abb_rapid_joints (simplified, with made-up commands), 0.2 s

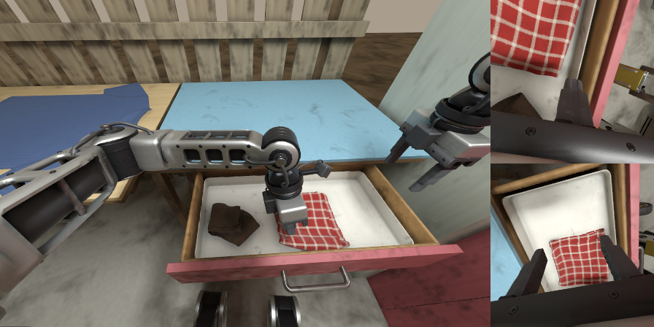R joints 114 73 -107 114 -81 92 124, 384 -330 224, 0 0 -100, -99 -11 0, 70. L joints 73 8 -86 103 -93 81 11, 288 -91 120, -23 -24 -94, -96 -10 26, 0. Torso joints 286. Base. Head 3 46. Camera 121 4 502, 69 4 -72, 5 -100 0
T_ROB_R: MoveAbsJ [113.5,72.6,-107.2,113.5,-81.5,92.2,124.0], v10, fine, tool0;
T_ROB_R: g_MoveTo 70.1;
T_ROB_L: MoveAbsJ [72.9,8.4,-85.8,103.2,-93.3,80.8,10.7], v10, fine, tool0;
T_ROB_L: g_MoveTo 0.0;
Set_torso [286.0];
Set_base [0.0,0.0,0.0];
Set_head [3.0,45.9];

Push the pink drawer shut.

T_ROB_L: MoveAbsJ [79.2,8.1,-86.2,114.9,-95.4,86.4,23.1], v300, fine, tool0;
